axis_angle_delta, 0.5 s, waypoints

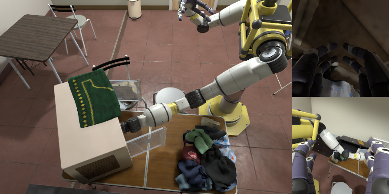R 505 23 613, -46 88 -7, 86 47 22, 202, tips 29 -117 235, 29 116 235, -29 116 235, -29 -116 235. L 1072 954 203, 87 47 -13, 44 -64 63, 18, tips 29 21 235, 29 -23 235, -29 -21 235, -29 23 235. Camera 494 1340 1359, 19 -57 -80, -97 -25 -5

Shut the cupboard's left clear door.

right position: 0.0 0.0 0.0
left position: -0.7 -0.5 1.0; rotation: -0.80 -0.57 0.16 21.8; gripper: 0.0; thumb: 0.0 -1.0 -0.2; index: 0.0 1.4 -0.4; middle: 0.0 1.3 -0.4; ring: 0.0 -1.4 -0.4
